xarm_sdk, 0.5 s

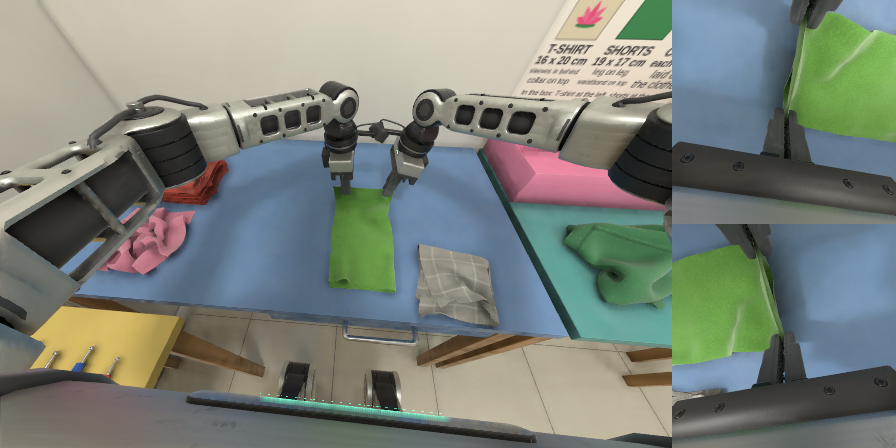R 541 -87 836, -2 24 -97, 100 0 -2, 4. L 537 17 835, -2 -11 -99, -100 0 2, 3. Base. Head 5 52. Camera 115 7 1230, 61 5 -79, 9 -100 0
right.set_servo_cartesian([540.5, -87.1, 835.6, -178.6, -13.9, 89.9])
right.set_gripper_position(29)
left.set_servo_cartesian([536.8, 16.8, 835.3, 178.6, -6.5, -89.9])
left.set_gripper_position(24)
base.move(0.0, 0.0, 0.0)
head.move(5.0, 52.0)

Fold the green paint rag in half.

right.set_servo_cartesian([523.6, -88.6, 859.8, -180.0, -13.8, 90.1])
right.set_gripper_position(0)
left.set_servo_cartesian([519.9, 17.5, 859.8, 179.9, -6.4, -90.0])
left.set_gripper_position(7)
